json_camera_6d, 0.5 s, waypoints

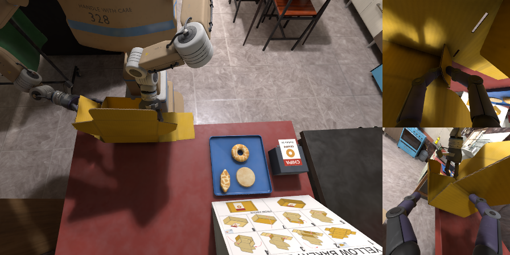R -403 -82 777, 96 26 7, -7 48 -87, 100, tips 0 -61 146, 0 56 148. L -168 9 783, -2 84 54, 85 -27 46, 0, tips 0 6 144, 0 -7 145. Base. Camera 800, 5 -37 -93
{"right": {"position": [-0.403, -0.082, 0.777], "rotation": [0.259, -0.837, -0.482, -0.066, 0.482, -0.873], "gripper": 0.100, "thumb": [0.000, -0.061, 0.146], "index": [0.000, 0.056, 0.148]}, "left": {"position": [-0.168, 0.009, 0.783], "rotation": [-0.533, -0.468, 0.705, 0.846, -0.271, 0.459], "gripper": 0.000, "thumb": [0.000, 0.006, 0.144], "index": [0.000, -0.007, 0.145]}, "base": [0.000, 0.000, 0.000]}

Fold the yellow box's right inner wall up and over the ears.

{"right": {"position": [-0.400, -0.083, 0.777], "rotation": [0.264, -0.832, -0.488, -0.062, 0.490, -0.870], "gripper": 0.101, "thumb": [0.000, -0.061, 0.146], "index": [0.000, 0.057, 0.148]}, "left": {"position": [-0.181, 0.018, 0.792], "rotation": [-0.636, -0.392, 0.664, 0.768, -0.399, 0.501], "gripper": 0.000, "thumb": [0.000, -0.015, 0.132], "index": [0.000, 0.027, 0.123]}, "base": [0.000, 0.000, 0.000]}
